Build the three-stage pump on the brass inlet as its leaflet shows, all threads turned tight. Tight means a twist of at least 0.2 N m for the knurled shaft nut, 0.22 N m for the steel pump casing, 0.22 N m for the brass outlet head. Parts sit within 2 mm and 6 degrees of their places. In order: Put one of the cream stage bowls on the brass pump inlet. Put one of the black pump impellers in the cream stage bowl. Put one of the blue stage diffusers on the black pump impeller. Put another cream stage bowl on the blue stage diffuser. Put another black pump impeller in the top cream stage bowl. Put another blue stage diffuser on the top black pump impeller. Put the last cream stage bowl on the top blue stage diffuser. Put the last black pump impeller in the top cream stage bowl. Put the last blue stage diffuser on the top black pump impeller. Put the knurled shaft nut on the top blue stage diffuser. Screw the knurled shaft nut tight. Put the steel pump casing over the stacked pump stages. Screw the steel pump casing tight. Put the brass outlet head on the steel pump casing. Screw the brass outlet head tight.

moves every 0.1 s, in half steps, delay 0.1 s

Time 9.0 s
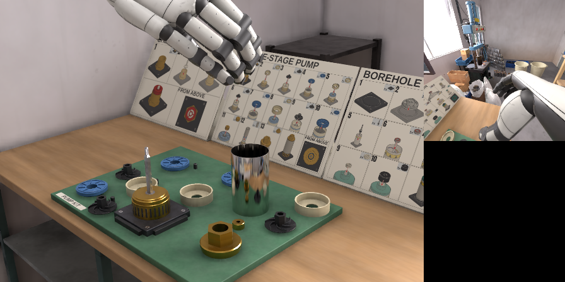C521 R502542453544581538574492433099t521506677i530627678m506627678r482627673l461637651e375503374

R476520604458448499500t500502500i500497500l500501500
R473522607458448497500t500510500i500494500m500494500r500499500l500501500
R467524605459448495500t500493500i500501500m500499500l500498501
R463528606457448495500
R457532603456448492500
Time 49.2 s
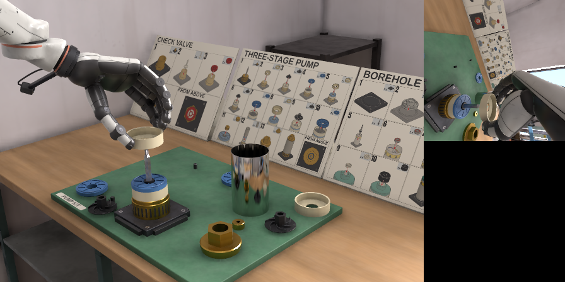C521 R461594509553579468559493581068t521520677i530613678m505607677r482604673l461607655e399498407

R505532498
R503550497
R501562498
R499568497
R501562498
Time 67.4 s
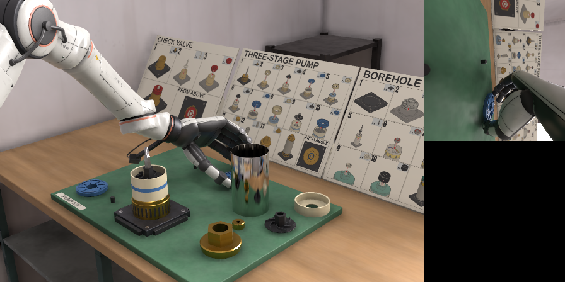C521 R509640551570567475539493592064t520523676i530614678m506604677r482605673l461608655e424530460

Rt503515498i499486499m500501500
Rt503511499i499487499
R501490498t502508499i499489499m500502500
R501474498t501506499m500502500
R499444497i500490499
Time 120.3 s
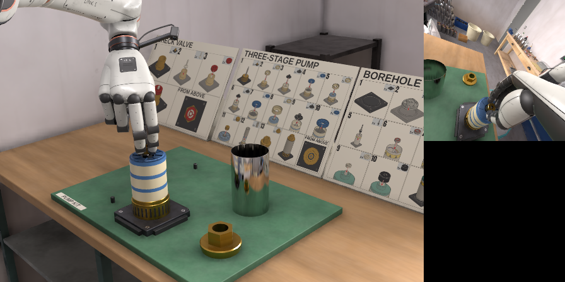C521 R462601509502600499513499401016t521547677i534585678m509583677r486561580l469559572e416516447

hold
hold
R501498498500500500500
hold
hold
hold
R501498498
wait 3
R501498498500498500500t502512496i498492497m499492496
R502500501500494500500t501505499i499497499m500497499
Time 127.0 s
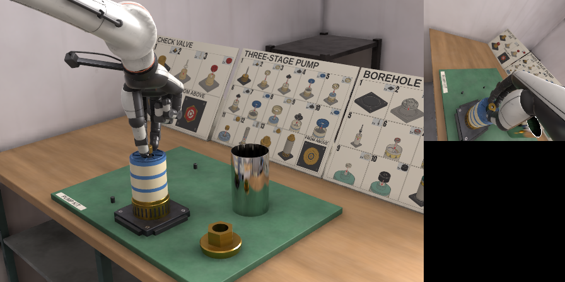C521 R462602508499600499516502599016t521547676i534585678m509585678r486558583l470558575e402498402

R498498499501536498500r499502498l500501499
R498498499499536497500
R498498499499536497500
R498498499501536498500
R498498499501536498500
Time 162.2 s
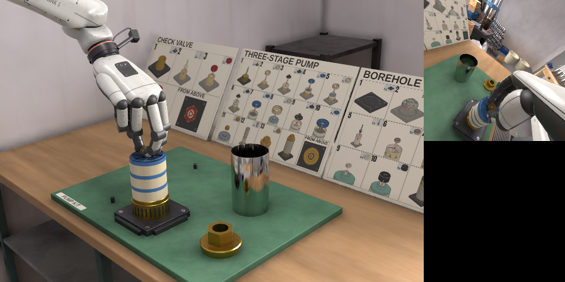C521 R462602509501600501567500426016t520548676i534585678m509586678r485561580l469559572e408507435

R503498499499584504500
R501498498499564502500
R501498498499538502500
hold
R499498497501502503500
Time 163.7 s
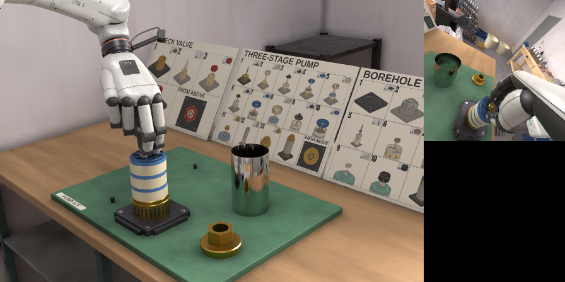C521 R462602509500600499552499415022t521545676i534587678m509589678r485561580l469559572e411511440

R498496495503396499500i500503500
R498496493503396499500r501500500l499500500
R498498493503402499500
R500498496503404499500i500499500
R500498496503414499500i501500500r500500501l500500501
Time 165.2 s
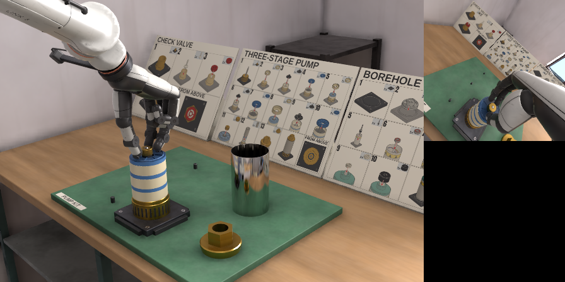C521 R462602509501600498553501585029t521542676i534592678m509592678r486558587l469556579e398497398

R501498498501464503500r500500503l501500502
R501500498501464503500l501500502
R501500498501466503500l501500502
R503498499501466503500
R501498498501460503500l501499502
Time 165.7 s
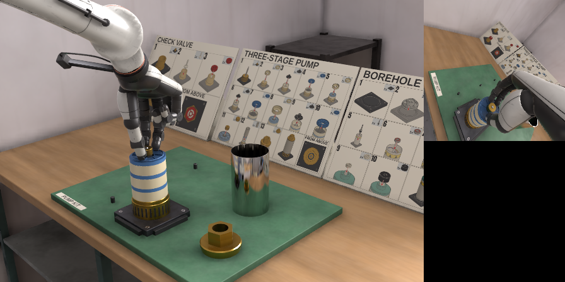C521 R462602508501600498522501597030t521541677i534592678m509592678r486557593l469556583e401498401

R503498499501450503500
R501500498501442503500
R501500498501438503500
R503500499499438504500
R503500499499440504500
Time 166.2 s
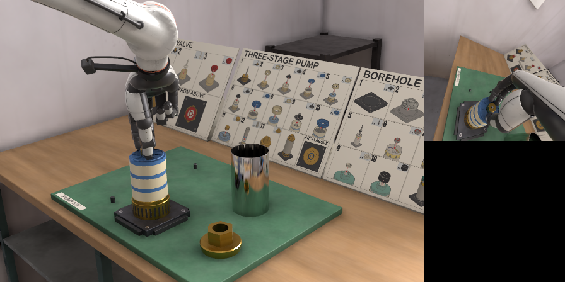C521 R462602508502600500473501596030t521541677i534592678m509592678r486557594l470555585e409499408

R501500498499460504500
hold
R499498497
hold
Rt500503500i500498500m500498500
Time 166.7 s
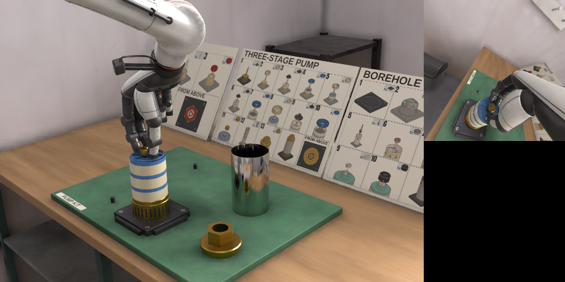C521 R463602508500600499446501584030t521541677i534592678m509592678r486557594l470555585e416502415

Rt500506500i500496500m500495500
Ri500496500
R499498497500502500500t500505500i500495500m500495500
R499498497500506500500t501500500i500495500m500495500
R499498497500520500500i500495500m500499500
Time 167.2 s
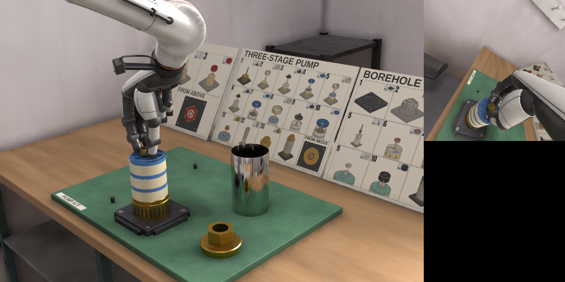C521 R463602508500600499447501585020t521546677i534587678m509587678r486557594l470555585e416502415

R499500497500538500500t501514496i499495498m500495497r500500499l500500499
R499498497501554498500t503529490i497490496m499489494r500500496l500500496
R499498497501564498500t505540484i496484494m499482492l501500496
R499496497501564498500t505538485i497484494r500500496l501501496
R498496499503556497500r500500496l501501496
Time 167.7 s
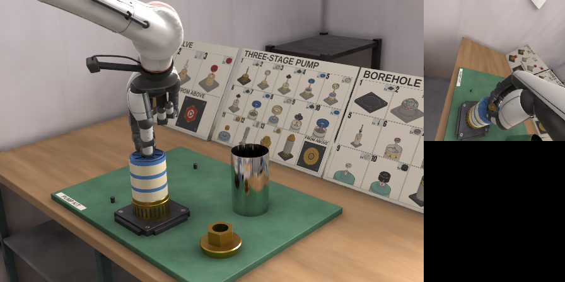C521 R462603508499600498483502599015t521548676i533585678m508585677r486557590l470556581e408499408

R498496499501546496500i497483494r500501496
R498496499501542498500r500501496l501501497
R498498499501544498500r500501496l500501497
R498498499499540497500
R500498500499538497500r500501496l500501497
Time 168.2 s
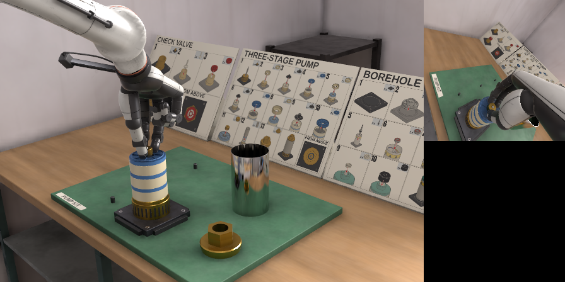C521 R462602508499600499529501596014t521549676i534585678m508585678r486558584l470557576e400498400

R500498500501536498500
R498498499501536498500
R500498500499534497500r499502499l500501499
R500498500499536497500
R500496500499538497500
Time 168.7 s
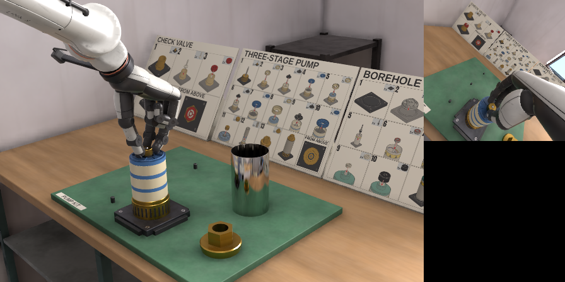C521 R462602508499600500560501580014t521549676i534585678m508585678r486559580l469559573e398497397

R500496500498538499500t505536485m500483492r500502499
R500496500500538500500
R500496500501534498500
R500496500499532497500
R500496500498532499500
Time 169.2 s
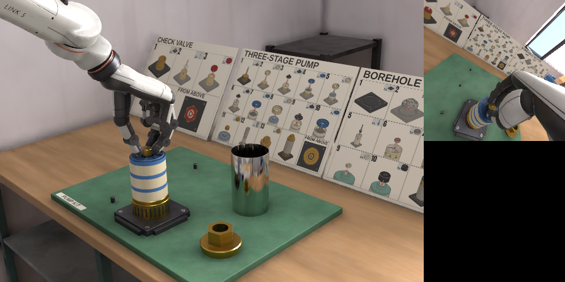C521 R462602509500600500584500555014t520549676i534585678m509585678r486561579l469559572e398497399

R502496501498532499500
R502496501498530499500
R500496500500530500500
R500496500500532500500
R500496500498532499500
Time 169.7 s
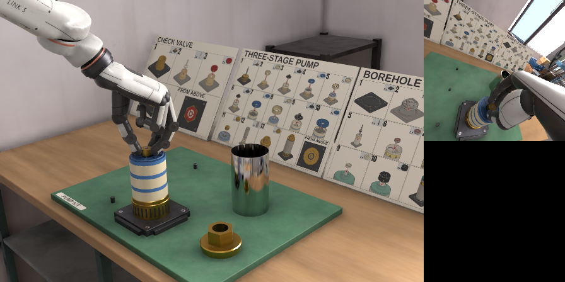C521 R462602509500600500596500528014t520549676i534584678m509586678r486561579l469559572e400498404

R500496500498530499500
R501496498500522500500
Rt507536485m498481490
hold
hold
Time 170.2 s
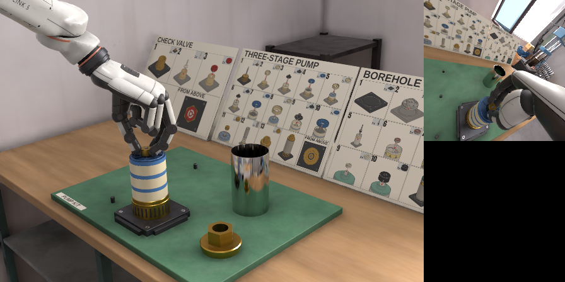C521 R462602509500600500600500506014t519549676i534584678m509586678r486561579l469559572e401499410

R503496499500520500500
R503496499500540500500
R501496498498548499500t508536485i496483493m500483492
R501496498498548499500
R501498498500542500500
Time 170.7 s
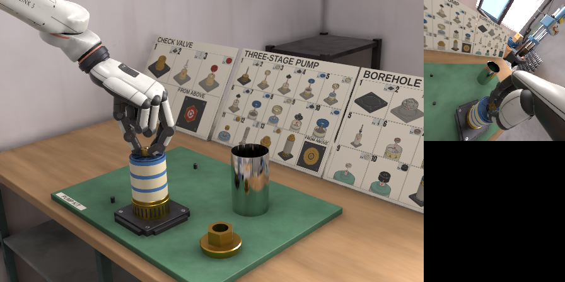C521 R462602509500600500599500483014t519549676i534584678m508585677r486561579l469559572e403500417

R501498498500534500500
R501496498497532501500
R501496496497532501500
R501498496500532500500
R501498496500532500500t511536485m500482491
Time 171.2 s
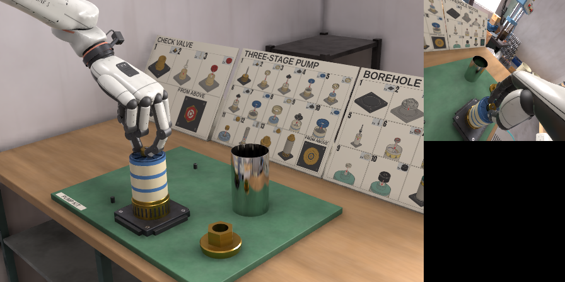C521 R462602510500600499587500451014t518549676i534584677m508585677r486561579l469559572e405504427

R500496496500532500500
R500496496500532500500
R500498496500532500500
R499496497497530501500
R499498497497518501500
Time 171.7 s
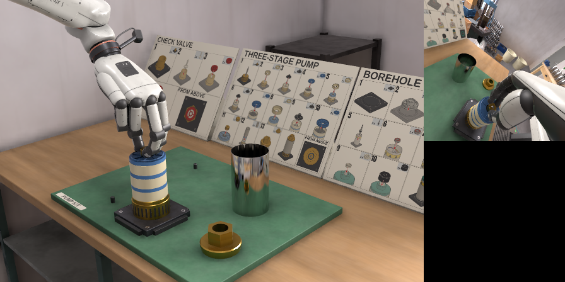C521 R462602510501600500569500427014t517550676i534584677m508586678r486561579l469559572e408507435

R500498496500506500500
Rt514535486m499480491
hold
R501498498500500500500
Rt515536485
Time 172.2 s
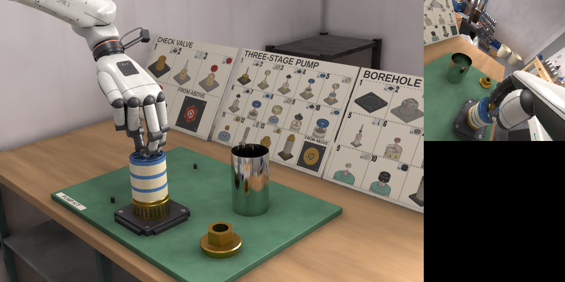C521 R462602510501600500563499423014t517550676i534584677m508586678r486561579l469559572e409508437

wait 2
Rt514531488i497485494m499483492
Rt506513496i499494498m500493497
Rt500499500i500501500m501500500
R500498496t500499500m500501500
Rt501499500i499502500m500501500
Rt501499500i500502500m500502500
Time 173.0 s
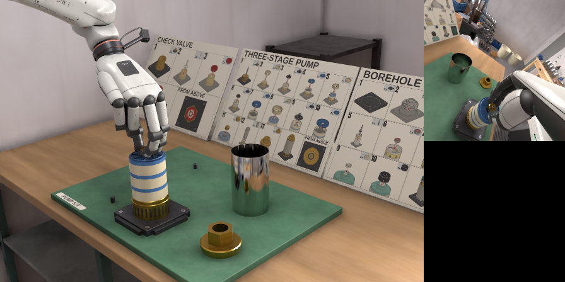C521 R462602510501600500563499423018t516547676i534586678m508588678r486561579l469559572e409508437

Rt501496500i500504500m500504500r500500501l500500501
Rt503488500i500511500m500509500r500500504l500499502
Rt505480500i500516500m500514500r500499506l501497507
Rt505475500i500517501m500516500r500497510l501498504
Rt503481500i500517501m500518500l501498507
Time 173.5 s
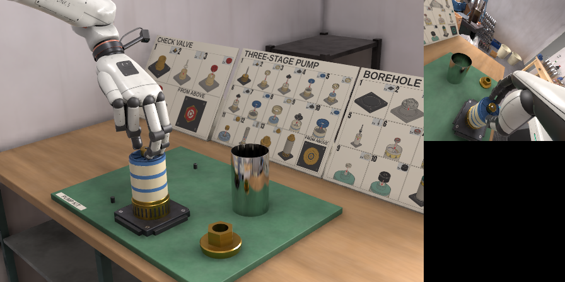C521 R462602510501600500563499422048t520531676i534601678m508601678r486560585l469557577e409508437

Rt500486500i500516500m501521499r499499503l501499506
Rt499488500i500517499m501518499r500500503
Rt499490501m500511500
Rt500494500m500503500l500500501
Rr500499502l500500501
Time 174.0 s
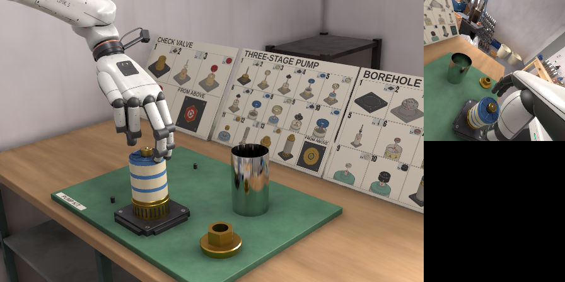C521 R462602510501600500563499422097t521508677i534625678m509627678r486558593l470556584e409509437

Rm500499500
hold
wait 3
R499484497
R501468498
R515464499500486500500
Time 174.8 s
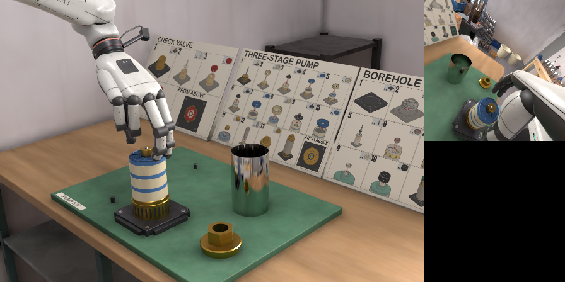C521 R462600510501600500563499422097t521507676i534626678m509626678r486557594l470556585e409508437

R534472500499466502500
R551482502500450500500
R561492504500440500500
R563496502502434501500
R565496503503434499500
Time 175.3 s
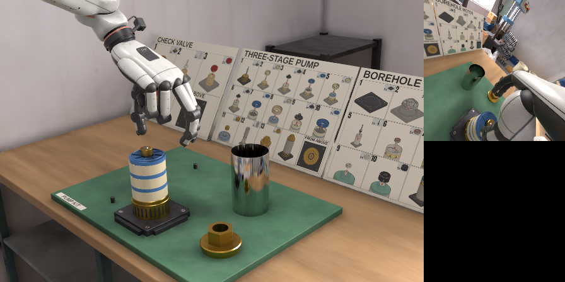C521 R474595511499600498589500454097t521507676i534626678m509626678r486557594l470556585e409505430

R564496505503436497500
R564498505503436497500
R562498504504436500500
R561496504504436500500
R558496505505440498500
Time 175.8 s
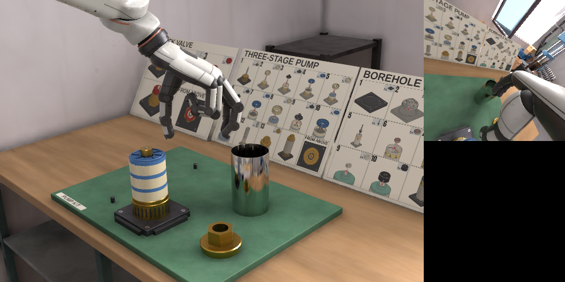C521 R491596513499600498599502514097t521507676i534626678m509626678r486557594l470556585e410502419

R556496504505446498500
R551496502504452500500
R546496502504456500500
R542496503505458498500
R540500502504460500500
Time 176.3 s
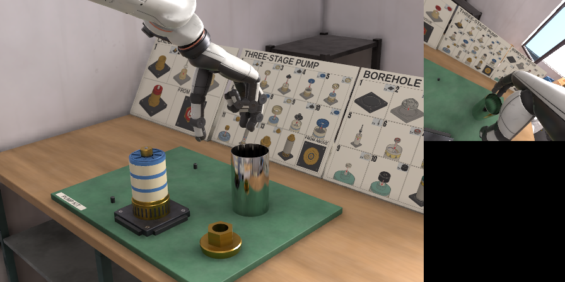C521 R505595515499600498580502559097t521507676i534626678m509626678r486557594l470556585e415502417

R540504502504462500500
R542510503503460499500
R537516503502464501500
R527530502504474501500
R515540499504484500500
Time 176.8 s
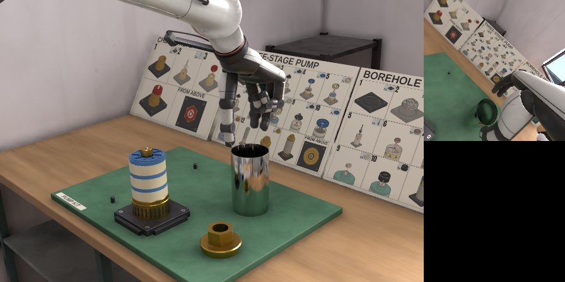C521 R516599516500600498554502584097t521507676i534626678m509626678r486557594l470556585e426506421

R505526498
R501508498502500501500
hold
hold
R498516499
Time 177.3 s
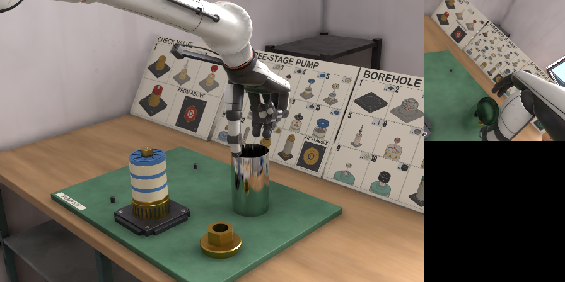C521 R517603516500600499550501586097t521507676i534626678m509626678r486557594l470556585e429508422

R499532497
R499538497
R499532497503500499500
R499526497
R499516497
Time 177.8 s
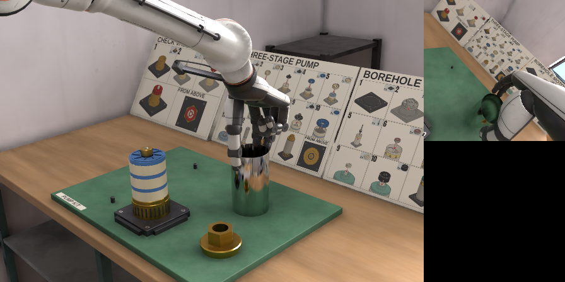C521 R517612516500600500550500586097t521507676i534626678m509626678r486557594l470556585e431509423

hold
hold
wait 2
Rt500504500i500495500m500497500
Rt500510500i500490500m500492500
Rt500513500i500487500m500488500
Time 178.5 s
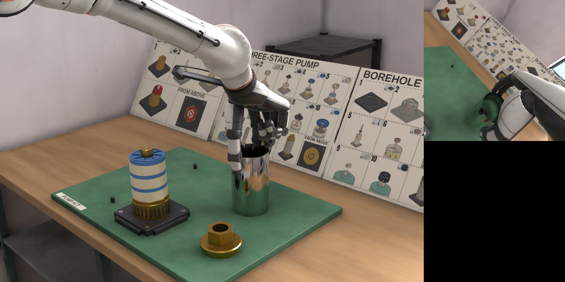C521 R517613516500600500550500586096t521508676i534625678m509626678r486557594l470556585e431509424

Rt500505500i500494500m500489500
Rt500499500i500500501m500495500
Rt500504500i499498500m500499500r500500499
Rt501514500i499494500m500497499r500500496l501500497
Rt501521498i499490499m500493498
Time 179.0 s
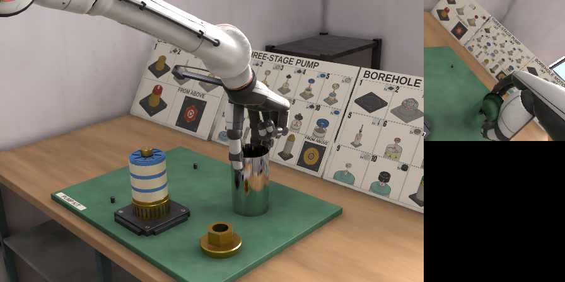C521 R517613516500600500550500586079t521516677i534616678m509616678r486557593l470556584e431509424

Rt501521498i499490499m500491498r500500496l501501496
Rt501521498i499488499m500490498r500500496l501501496
Rr500500496
Rr500501496l500501497
Rr499501496l500501497
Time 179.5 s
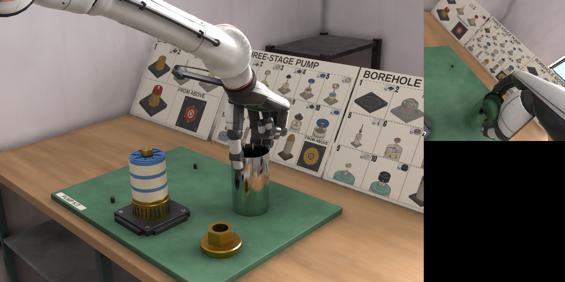C521 R517613516500600500550500586077t521517677i534615678m509616678r486557587l470557578e431509424

hold
R500496500r500501496l500501497
R500482500
R499462497r500501497l500501497
R499428497r499502498
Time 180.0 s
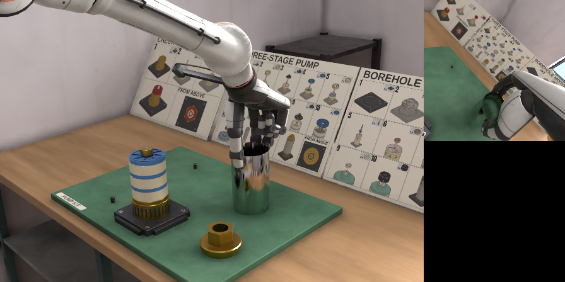C521 R517611516500600500550500586077t521517677i534615678m509616678r486558581l469559574e431509424

R497400497500498500500
R484382498498488499500
R467384496497476501500
R445404494496458500500
R426426493496442500500
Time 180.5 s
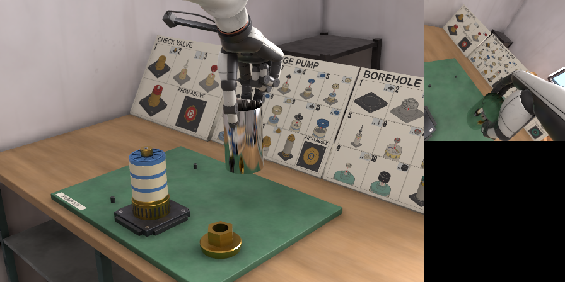C521 R512585516501600499539501592077t521517677i534615678m509616677r486560580l469559572e425505419

R415450494496436500500
R415460494495436502500
R415464492495436502500
R414464491495434502500
R414464491494434504500
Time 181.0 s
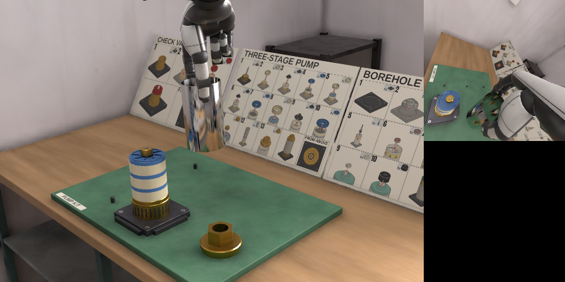C521 R490572514505600496481505598077t521517677i534615678m509616677r486560580l469559572e421503417

R413464493492436504500
R415466492492438504500
R414470491492436504500
R420492491492440504500
R428518492494446504500
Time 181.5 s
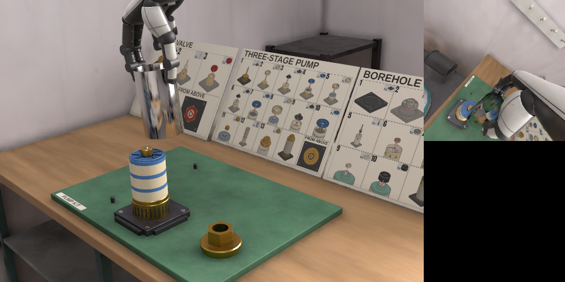C521 R465565512510599495425511565077t521517677i534615678m509616678r486560580l469559572e419504420

R455540494494466504500
R480546497497486503500
R494534498
R499510497
hold
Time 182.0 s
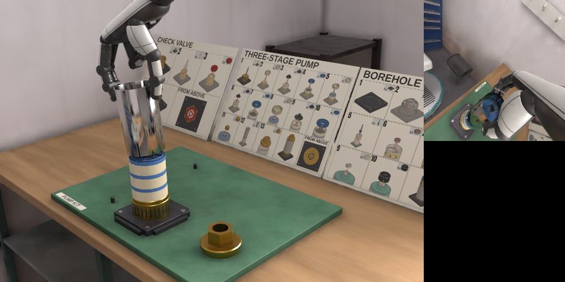C521 R459574511510599494415511552077t521517677i534615678m509616677r486560580l469559572e419504422

hold
hold
hold
R499500497
R500504496
R500506496
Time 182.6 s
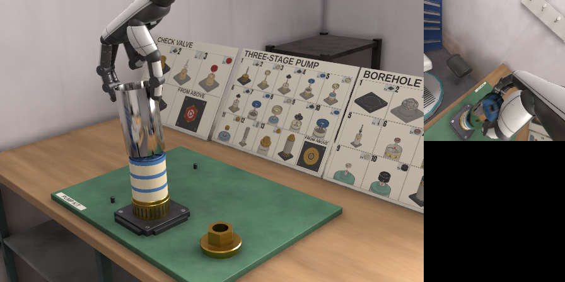C521 R459574511509599494415511552077t521517677i534615678m509616677r486560580l469559572e419504422

R502506494
R502506494499500502500
R502508494
R501508496
R501508496502500501500
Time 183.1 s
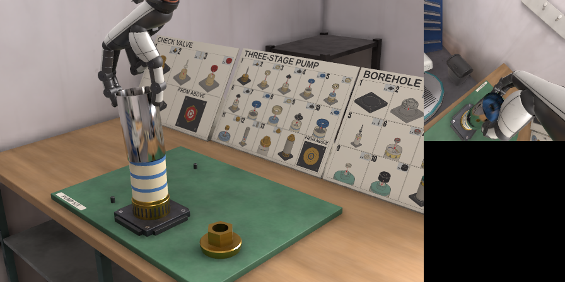C521 R460577511508599494415510552077t521517677i534615678m509616677r486560580l469559572e420505423

R502508494
R502508494
R501506496501500503500
R502506494
R502508494501500503500
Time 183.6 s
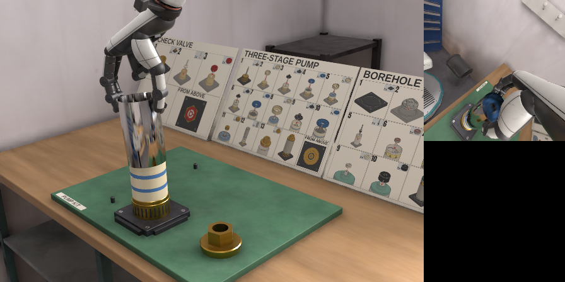C521 R460580510507600494415508552077t521517677i534615678m509616677r486560580l469559572e420505423

R502508494503500503500
R502508494
R502506494501500503500
R503506497501500503500
R504506495503500503500
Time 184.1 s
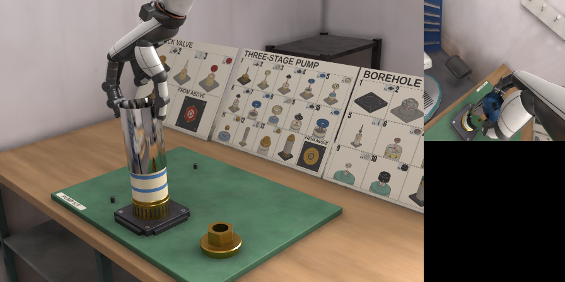C521 R461583510504600496415505552077t521517677i534615678m509616677r486560580l469559572e421505423

R504508495
R502506494502500501500
R502508494501500503500
R502506494503500503500
R501508496
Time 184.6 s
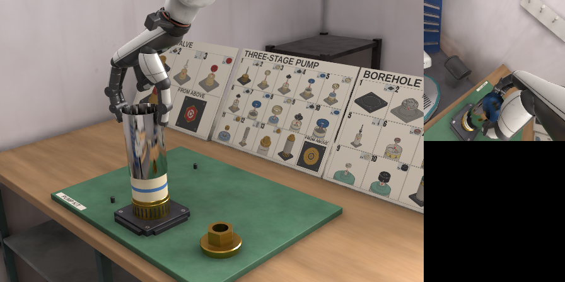C521 R462586509501600498415502552077t521517677i534615678m509616677r486560580l469559572e422505423

R501508496
R501508496
R501508498
R499508497
R499508497499500502500
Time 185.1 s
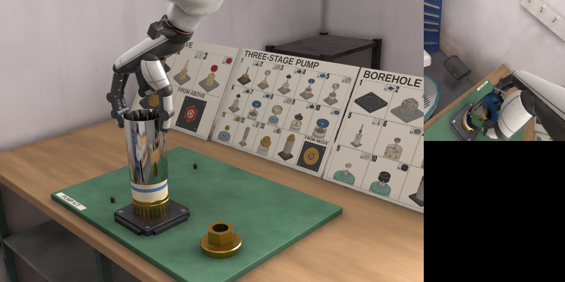C521 R462589509501600498415502552077t521517677i534615678m509616678r486560580l469559572e423506423

R499506497
R499508497
R500508496
R500508496
R501506498
